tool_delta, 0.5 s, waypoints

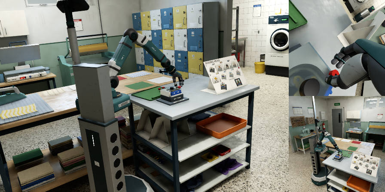R 238 509 1872, 12 99 -11, 75 -2 66, 30, tips 16 24 124, 24 69 126, 6 69 125. Base. Camera 624, -2 29 96, 100 8 0

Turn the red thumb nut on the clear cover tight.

R491493501497483481501t498500500i500500500m500500500 B500500500
